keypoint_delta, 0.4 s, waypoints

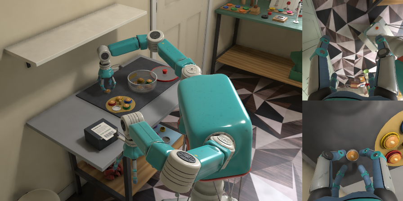R -258 1030 1614, 0 100 1, -40 1 -92, 45, tips 0 -30 124, 29 0 123, 0 29 123, -29 0 123. L -68 935 897, -1 100 0, -8 0 100, 126, tips 0 73 123, 73 0 123, 0 -73 123, -73 0 123. Base. Camera 1081, 0 57 82, 100 0 0

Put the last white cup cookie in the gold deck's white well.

R498527500495499490504499509t500506500i495500500m500495500r505500500 L500500500 B500500500
